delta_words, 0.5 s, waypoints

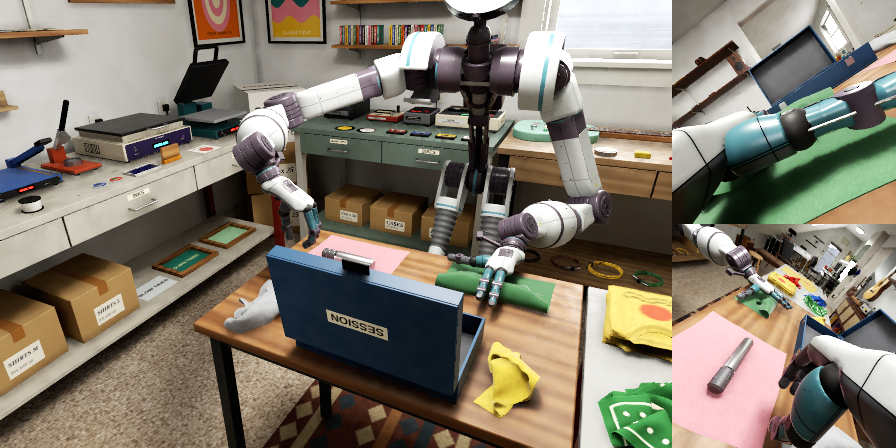R -109 538 1091, 0 100 0, 84 0 -55, 44, tips 21 26 153, 30 90 155, 6 90 154. L 382 695 978, -22 87 -44, 41 49 77, 119, tips 154 -2 40, 37 -177 121, 6 -186 129. Base. Camera 1456, -1 42 91, 100 2 0

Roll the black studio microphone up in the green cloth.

R right 0 open 1t500500500i500500500m500500500 L down 4 close 1t500500500i500502502m500500500 B500500500
